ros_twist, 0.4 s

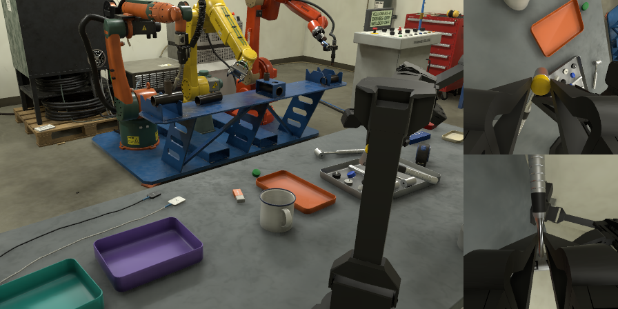R 233 69 174, -41 85 -32, -37 17 91, 7. L 248 104 213, 37 -19 -91, 63 -67 40, 24. Camera -165 997 582, 64 -66 -39, -72 -70 1

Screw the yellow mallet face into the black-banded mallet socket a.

right_twist: {linear: {x: 0.006, y: -0.003, z: -0.001}, angular: {x: -0.01, y: -0.01, z: 0.00}}
right_gripper: {position: 0.000}
left_twist: {linear: {x: 0.005, y: -0.004, z: -0.002}, angular: {x: 0.82, y: -0.48, z: -2.03}}
left_gripper: {position: 0.014}
